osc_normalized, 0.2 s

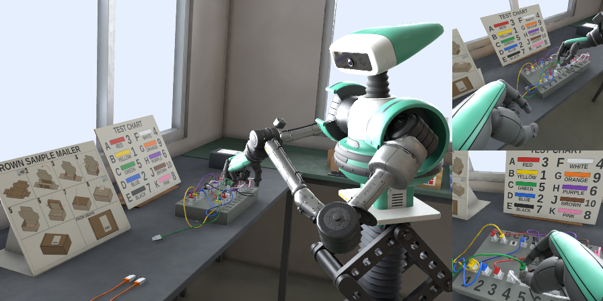R 360 -422 101, 33 49 -81, 83 -55 1, 1, tips 13 37 124, 16 60 125, 7 45 64, -10 42 57, -22 42 52. L 358 -99 198, -35 -34 -87, -69 73 -1, 9, tips 15 -30 124, 15 -64 125, 6 -44 74, -10 -40 66, -21 -39 59. Base. Camera 720 1483 635, -17 -96 -21, -98 16 6

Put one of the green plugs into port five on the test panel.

[0.005, 0.001, -0.016, 0.007, -0.003, -0.003, 0.99, 0.005, -0.017, 0.006, -0.001, 0.010, 0.006, 0.000, 0.000, 0.000, 0.000, 0.006, -0.001, 0.000, 0.000, 0.000, 0.000, 0.000, 0.000, 0.000, 0.000, 0.000, 0.81, 0.000, 0.000, 0.000, 0.000, 0.000, 0.000, 0.000, 0.000, 0.000, 0.000, 0.000, 0.000, 0.000, 0.000, 0.000, 0.000, 0.000, 0.000]
